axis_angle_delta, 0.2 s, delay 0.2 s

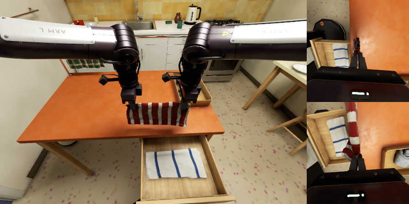R 489 -132 1019, -1 0 -100, 100 1 -1, 3. L 489 88 1018, 0 0 -100, 100 0 0, 4. Base. Head 0 46. Camera 136 -1 1411, 69 0 -72, 0 -100 0

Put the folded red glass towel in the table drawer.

right position: 0.0 0.0 0.0; rotation: -0.90 0.42 0.10 0.1; gripper: 0.0
left position: 0.0 0.0 0.0; rotation: -0.67 0.01 0.74 0.1; gripper: 0.0
base: -7.5 -6.8 -0.2
